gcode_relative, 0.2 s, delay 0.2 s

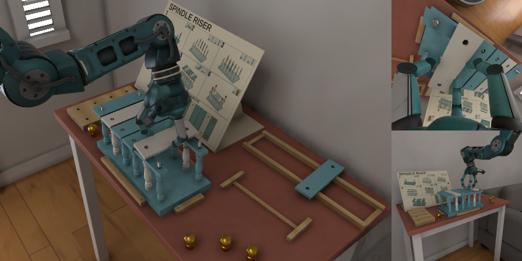R 513 39 156, -2 21 -98, -9 97 21, 51, tips 0 -45 153, 24 14 153, -24 14 153. Base. Camera 161 -638 763, 43 66 -62, 84 -54 1

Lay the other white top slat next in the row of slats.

G91 G1 X-0.3 Y-0.7 Z-3.2 A0.4 B-0.2 C0.0 S36.3
